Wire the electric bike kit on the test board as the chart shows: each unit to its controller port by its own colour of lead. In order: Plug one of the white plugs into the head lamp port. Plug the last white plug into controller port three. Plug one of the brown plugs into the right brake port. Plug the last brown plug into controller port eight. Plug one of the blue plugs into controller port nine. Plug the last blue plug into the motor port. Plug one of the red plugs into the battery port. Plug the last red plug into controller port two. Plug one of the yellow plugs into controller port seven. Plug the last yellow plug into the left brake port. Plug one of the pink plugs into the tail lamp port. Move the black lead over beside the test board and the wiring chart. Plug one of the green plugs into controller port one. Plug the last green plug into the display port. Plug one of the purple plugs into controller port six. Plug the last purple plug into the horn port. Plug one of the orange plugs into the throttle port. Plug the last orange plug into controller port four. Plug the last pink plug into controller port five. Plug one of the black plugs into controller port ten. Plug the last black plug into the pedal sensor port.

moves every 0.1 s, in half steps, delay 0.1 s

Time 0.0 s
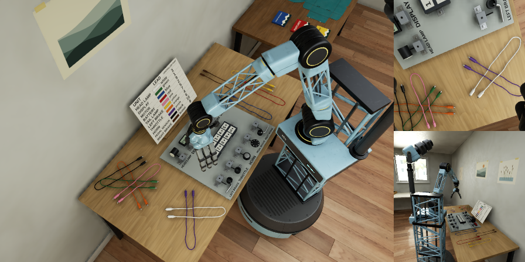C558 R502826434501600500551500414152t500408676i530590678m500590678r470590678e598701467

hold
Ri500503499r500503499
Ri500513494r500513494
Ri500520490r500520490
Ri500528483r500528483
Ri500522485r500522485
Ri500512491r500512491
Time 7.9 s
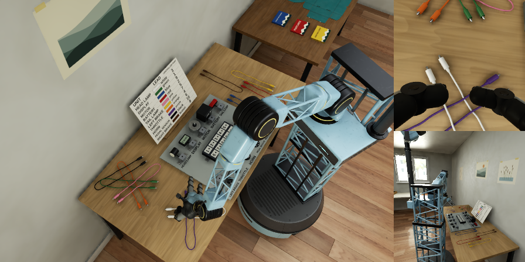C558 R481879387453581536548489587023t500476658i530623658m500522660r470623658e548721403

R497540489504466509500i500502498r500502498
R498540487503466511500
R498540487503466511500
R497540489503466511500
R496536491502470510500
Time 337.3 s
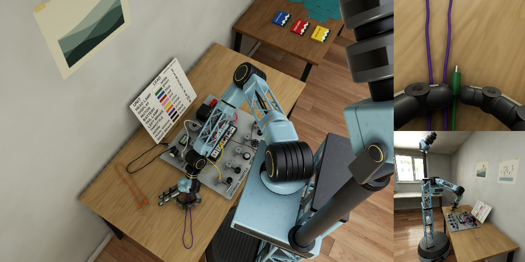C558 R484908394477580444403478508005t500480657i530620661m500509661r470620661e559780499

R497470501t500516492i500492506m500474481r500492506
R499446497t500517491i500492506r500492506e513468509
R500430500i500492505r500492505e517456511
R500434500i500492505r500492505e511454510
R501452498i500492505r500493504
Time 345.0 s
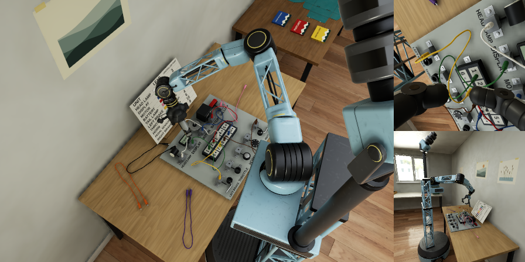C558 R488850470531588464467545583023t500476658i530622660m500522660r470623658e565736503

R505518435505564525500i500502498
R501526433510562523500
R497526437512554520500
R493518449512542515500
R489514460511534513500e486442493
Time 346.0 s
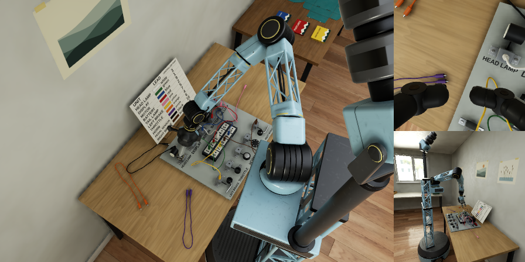C558 R482858444478595479529527592023t500476658i530625657m500522660r470623658e577718500

R477506470510524507500
R476508469511526506500
R469510464515530506500
R462510455518534505500
R457512453520538506500e429606506
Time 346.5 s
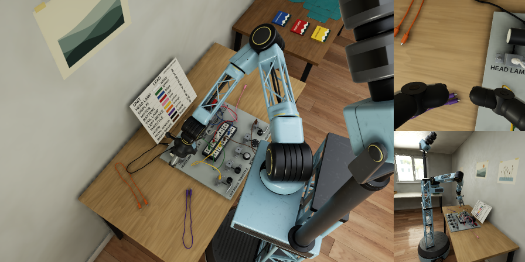C558 R475861436470595496550520585023t500476658i530625657m500522660r470623658e570729502

R461516450521542507500e410614496
R471524448523544503500e384614480
R478530443524544501500
R498542443528548499500
R523558442529550497500e357624428
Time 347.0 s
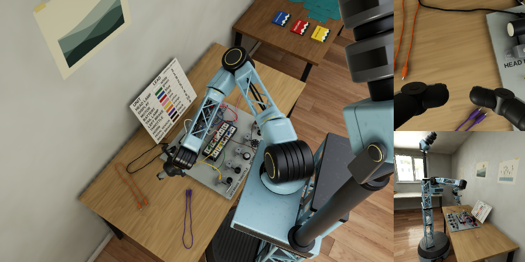C558 R466866423471592525578508562023t500476658i530624657m500522660r470623658e544757500

R538564445530548495500e378630423
R546562452527544492500
R548562455525542491500e407590420
R547562457523540490500e399556413
R548566455523540487500e393534408
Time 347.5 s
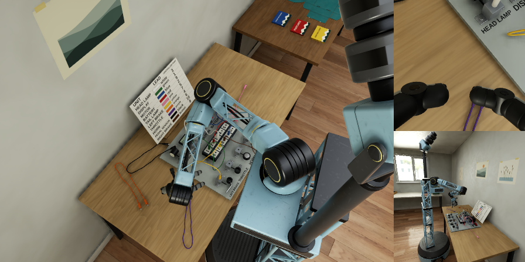C558 R477882411492584553597493525023t500476658i530624657m500522660r470623658e515786482

R546564456520540483500e402528406
R539552464516534483500e425520423
R529536475511526488500e448510444
R517520489e475504471
hold
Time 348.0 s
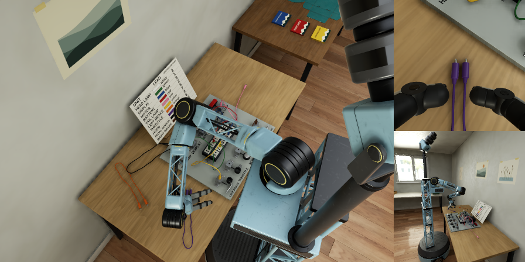C558 R487895402518575564598482494023t500476658i530624657m500522660r470623658e493792461

hold
hold
R497508514e490478502
R494516533e479454501
R489524551e475436500
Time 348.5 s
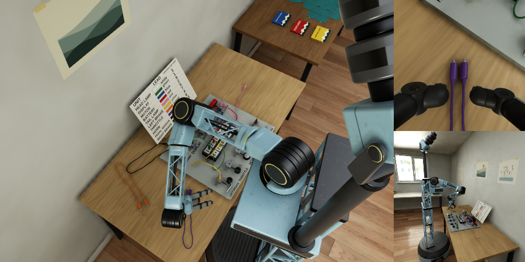C558 R487897404518575563598481494023t500476658i530624657m500522660r470623658e491791460

R487528559498502499500e487446507
R490530549
R495530531
R499526515
R498522504500500500500
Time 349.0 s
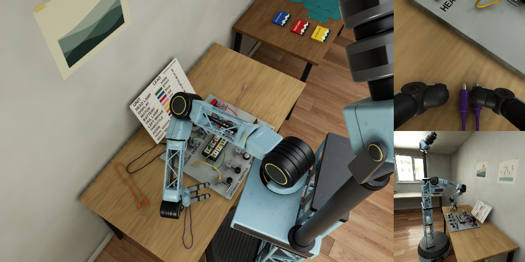C558 R485905415520575563598480493023t500476658i530624657m500522660r470623658e489782462

R500520491
R501518485
R499510484
R499504484
R499504484
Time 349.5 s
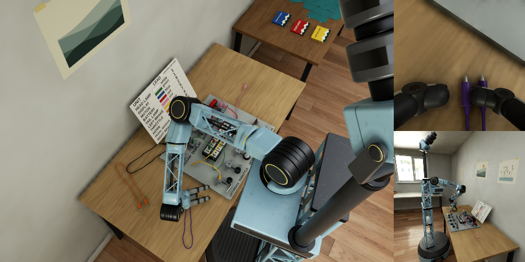C558 R485909413519575563598481493022t500477658i530624657m500522660r470623658e488785459

R498504486
R496504491t500498501
R493504496
R492504498t500497501
hold
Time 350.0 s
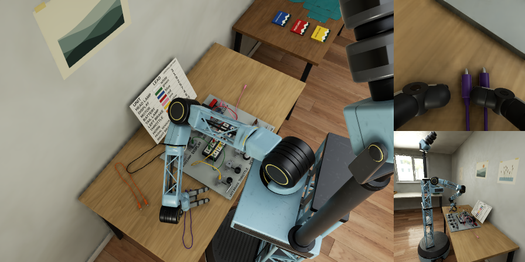C558 R484909411519575563598481493021t500478657i530624657m500522660r470623658e487786457

Rt500496502
hold
Rt500499502m500498500
Rt500504501m500495500
Rm500499500
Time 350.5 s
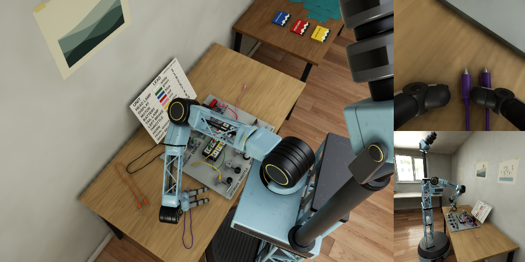C558 R483909411519575563598481493020t500478657i530624657m500521660r470623658e487786457

Rm500501500
Rt500503501
Rt500503501
Rt500503500
Rt500503500
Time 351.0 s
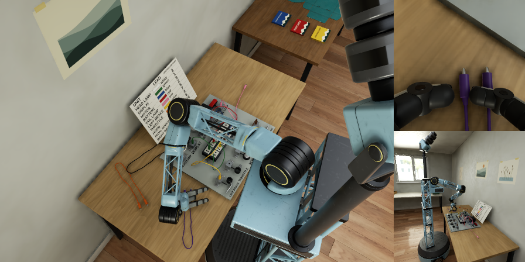C558 R483909411519575563598481493016t500482658i530624657m500521660r470623658e487786457

Rt500503500
Rt500503500
Rt500503500
Rt500503500
hold
Rt500503500
hold
Rt500503500
hold
Rt500498500m500499499
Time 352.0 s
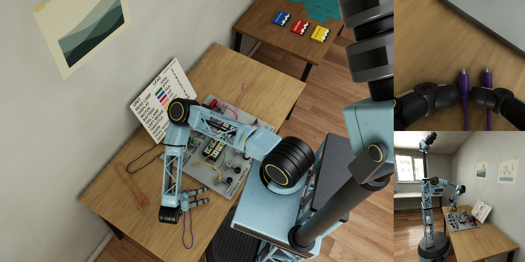C558 R483909411519575563598481493009t500489657i530624657m500522660r470623658e487786457

Rt500501499i500498502m500492497r500500499
Rt500506495i500493506m500484492r500497503
Rt500512492m500478487r500494505
Rt500513491i500492506m500478487r500493506
R500498500t500514491i500492506m500477487r500492506
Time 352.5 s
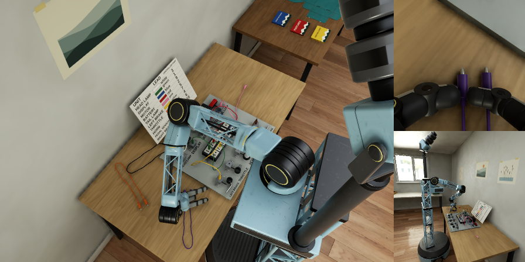C558 R483909411519575563598481493006t500489657i530619662m500518659r470618663e487786457

R500484500i500492506r500493505
R500464500t500513491i500492505m500479489r500495504
R502442501t500510493i500492505m500485493r500497502e502466517
R502430501t500507495i500492505m500491496r500498501e488440510
R500438500t500508494i500492505m500490495r500499500e475428496
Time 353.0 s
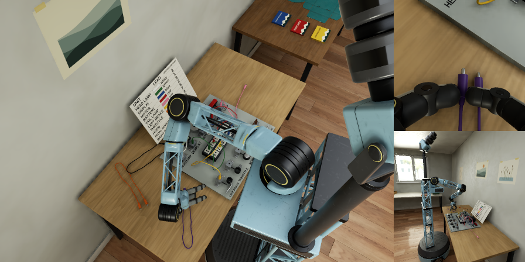C558 R484900411519575563598481493005t500489658i530606670m500517659r470607671e487782459

R498452499t500509493i500493504m500487493r500499500e479442493
R500474500t500511492i500496502m500485492r500497501
Rt500509493i500498501m500487493r500494503
Rt500507495i500498501m500491496r500493504
Ri500498501r500494503
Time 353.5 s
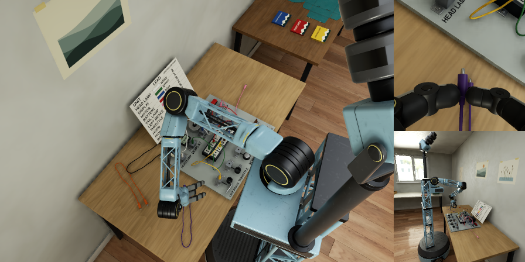C558 R483892411519575563598481493005t500489658i530599675m500517659r470602673e483770459

R500498500500498500500
R501486507496490500500i500499500
R499470515491478500500t500508495m500490496r500498501
R497450528484464501500t500509494i500499500m500489494r500498501
R497438537478454500500i500498501
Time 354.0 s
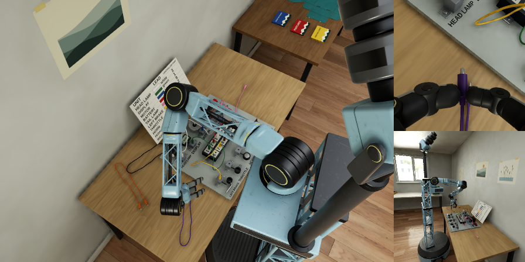C558 R483887413512578561598480505005t500489658i530597676m500517660r470596676e484765461

R497430541475450496500t500510493m500486492e565380570
R497430541476448494500t500512492m500483491
R495430540477448492500t500513491m500480489
R496432538478448491500t500515490m500478487
R496434538479450489500t500516489m500476486
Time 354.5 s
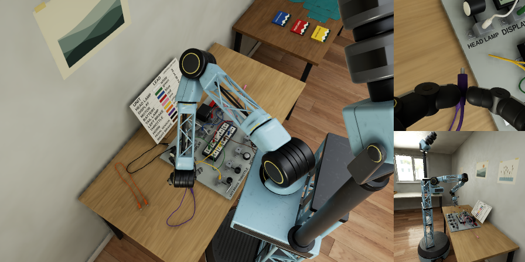C558 R481869423491590543583483553005t500489658i530595677m500518660r470595676e501734477

R494436537481452488500e593372524
R492438537482454486500t500516488e589376511
R492442537483456484500e574380489
R494446533486458484500e558388476
R495450531489460483500e546400468
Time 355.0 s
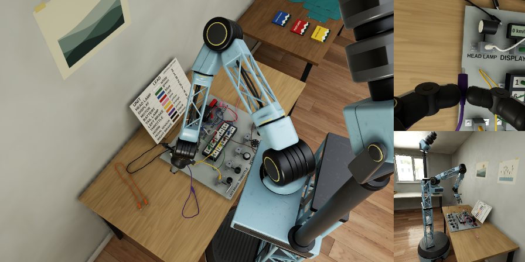C558 R480853432488596524550485586005t500489658i530595677m500518660r470595676e523700480

R499456531490460484500
R510466532490462484500e521420455
R516472533493464483500e514430456
R521476533495462484500e517448468
R537486537496460482500e525468486
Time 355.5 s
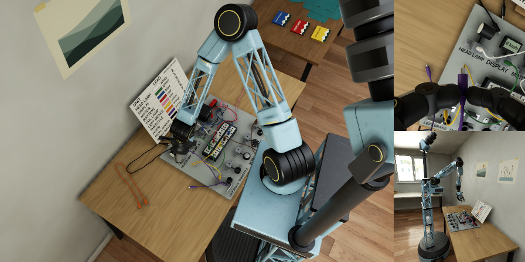C558 R483843440496599513514487598005t500489658i530595677m500518660r470595676e531677470

R552494543497458480500e528482499
R559498547500454478500e527490505
R561500552502446474500e513488496
R563504553505442473500e497492489
R558512544509440473500e480504494
